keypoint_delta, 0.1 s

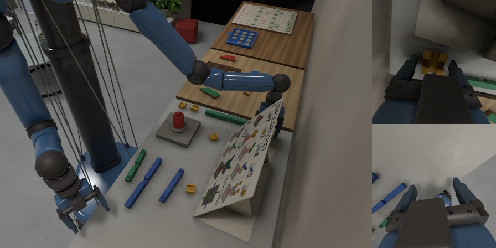R -280 774 348, 27 94 -21, -79 9 -61, 94. L 352 814 749, -8 97 -23, -95 0 32, 82. Base. Camera 842, 1 72 70, 100 -2 0

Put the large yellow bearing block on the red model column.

R500500500500500500500500500 L500504500500501500500500500 B500500500
